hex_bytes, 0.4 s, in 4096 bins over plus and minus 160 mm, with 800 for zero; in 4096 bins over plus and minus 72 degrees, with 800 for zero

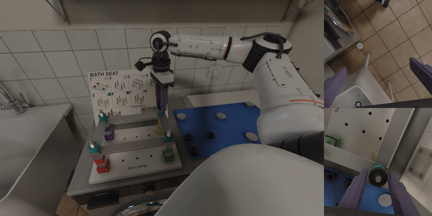R -3 335 462, 0 100 0, -40 0 92, 43. L -404 235 -28, 0 100 0, -27 0 -96, 128. Base. Head -46 37. Camera 521, 0 60 80, 100 0 0

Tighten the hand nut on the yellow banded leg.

8008008007FE7FE305AA9800800800800800800000800800800800800
